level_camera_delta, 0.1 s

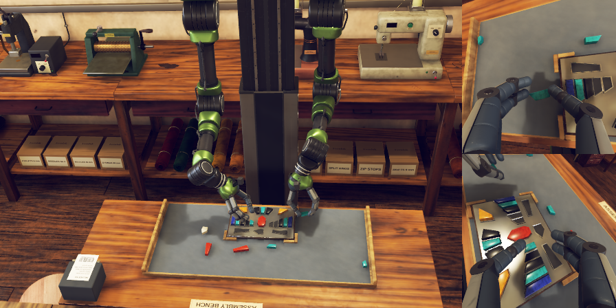R -38 1408 1471, 56 68 -48, -46 -22 -86, 40, tips 0 -30 145, 12 27 147, -12 28 147. L 172 1405 1459, 10 84 -53, -93 26 24, 28, tips 0 23 145, 12 -20 146, -12 -23 146. Base. Camera 2356, -4 61 79, 100 7 0

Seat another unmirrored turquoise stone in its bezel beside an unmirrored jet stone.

R460498499499493497501t500499500i500501500m500501500 L486498506502560500496t500497499i500500500m500503499 B500500500
